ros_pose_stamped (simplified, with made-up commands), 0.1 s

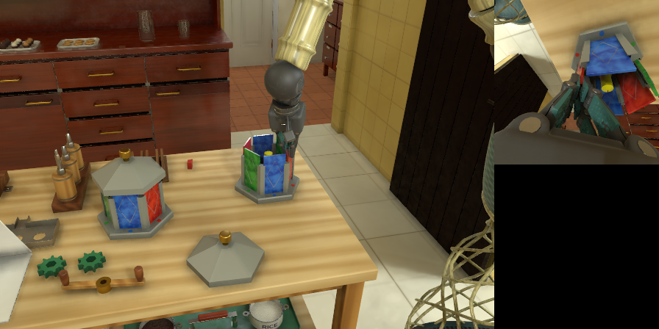R 602 -222 138, -12 -41 -90, 96 -28 0, 3. Camera 682 757 641, 3 -87 -50, -100 -3 0
pose: {position: {x: 0.6019, y: -0.2221, z: 0.1380}, orientation: {x: 0.780, y: 0.586, z: -0.176, w: 0.129}}
gripper: {position: 0.0031}

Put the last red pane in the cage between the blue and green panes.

pose: {position: {x: 0.6020, y: -0.2223, z: 0.1297}, orientation: {x: 0.780, y: 0.586, z: -0.174, w: 0.130}}
gripper: {position: 0.0000}
